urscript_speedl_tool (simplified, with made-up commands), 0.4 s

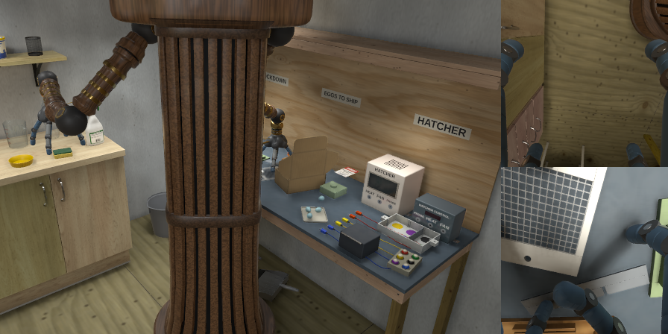R 175 999 2234, 2 100 0, 15 0 99, 106, tips 0 -151 153, 82 1 179, 0 -25 125, -81 -1 179. L -852 740 1819, 0 100 0, 100 0 6, 195, tips 0 110 179, 110 0 179, 0 -110 179, -110 0 179. Base. Camera 1858, 1 42 91, 100 -3 0

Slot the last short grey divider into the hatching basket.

right: speedl(in_tool([0.030, -0.005, 0.000, 0.00, 0.00, -0.39]), a=5)
right: rq_move(117)
right: set_thumb([0.000, 0.000, 0.000])
right: set_index([0.000, 0.000, 0.000])
right: set_middle([0.000, 0.000, 0.000])
right: set_ring([0.000, 0.000, 0.000])
left: speedl(in_tool([0.000, 0.000, 0.000, 0.00, 0.00, 0.00]), a=5)
left: rq_move(0)
left: set_thumb([0.000, 0.000, 0.000])
left: set_index([0.000, 0.000, 0.000])
left: set_middle([0.000, 0.000, 0.000])
left: set_ring([0.000, 0.000, 0.000])
set_base([0.000, 0.000, 0.000])
